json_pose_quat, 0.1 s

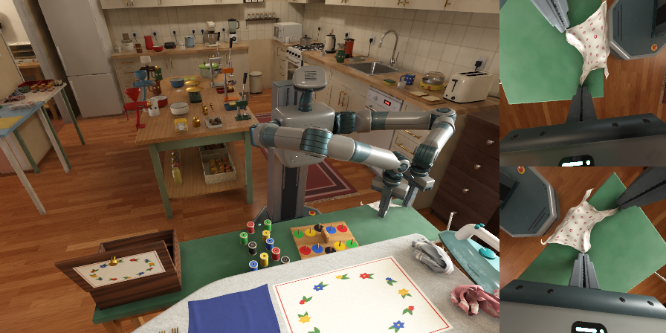R 543 161 812, 1 1 -100, 82 57 2, 2. L 518 311 812, 0 -1 -100, -100 -3 0, 2. Base. Camera 1242 -607 1633, -82 21 -54, 27 96 -3
{"right": {"position": [0.543, 0.161, 0.812], "rotation": [0.005, 0.464, 0.886, 0.006], "gripper": 0.002}, "left": {"position": [0.518, 0.311, 0.812], "rotation": [0.005, 0.718, -0.696, 0.004], "gripper": 0.002}, "base": [0.000, 0.000, 0.000]}

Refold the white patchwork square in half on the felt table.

{"right": {"position": [0.540, 0.158, 0.813], "rotation": [0.005, 0.491, 0.871, 0.005], "gripper": 0.001}, "left": {"position": [0.519, 0.311, 0.813], "rotation": [0.005, 0.718, -0.696, 0.003], "gripper": 0.000}}
